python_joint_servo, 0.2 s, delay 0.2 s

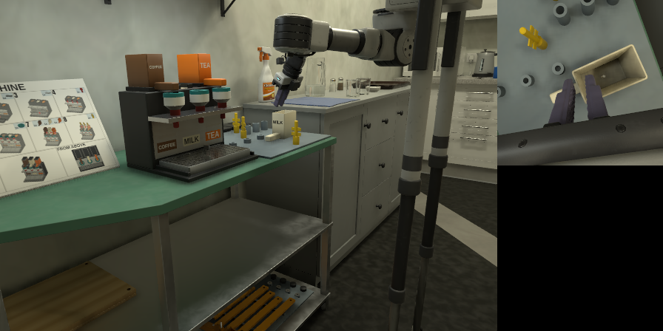R joints -71 96 90 139 111 73 -65, 660 -8 947, 46 -7 -88, -14 -99 1, 15. Torso joints 651. Base. Camera -147 1172 1103, 61 -74 -27, -78 -63 -3
arm.servo_j([-1.241, 1.670, 1.562, 2.429, 1.936, 1.265, -1.134])
arm.gripper.move(0.015)
torso.move(0.651)
base.move(0.000, 0.000, 0.000)

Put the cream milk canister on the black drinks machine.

arm.servo_j([-1.322, 1.635, 1.567, 2.431, 1.882, 1.102, -0.761])
